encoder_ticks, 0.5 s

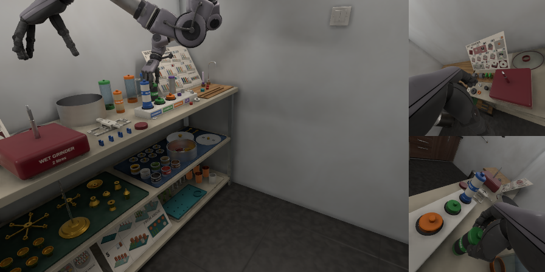R joints -19 32 96 65 -55 -64, 317 -366 928, 0 -1 -100, 60 80 0, 35, tips 15 22 124, 23 72 125, 5 73 125, -11 40 60, -27 38 54. L joints 19 3 107 3 -89 1, 553 286 1184, 0 0 -100, -100 0 0, 96, tips 15 12 123, 26 -105 124, 5 -106 125, -16 -106 122, -40 -102 103. Torso joints 716. Base. Camera 276 1037 1252, -15 -89 -42, -98 18 -3
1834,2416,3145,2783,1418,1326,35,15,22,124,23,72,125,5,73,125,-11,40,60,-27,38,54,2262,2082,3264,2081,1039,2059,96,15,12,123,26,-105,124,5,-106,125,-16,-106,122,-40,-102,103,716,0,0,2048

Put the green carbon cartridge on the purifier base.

1755,2397,3376,2653,1363,1512,20,16,37,121,22,65,124,5,65,123,-12,42,56,-27,40,51,2263,2082,3264,2081,1039,2059,96,15,12,123,26,-105,124,5,-106,125,-16,-106,122,-40,-102,103,716,0,0,2048
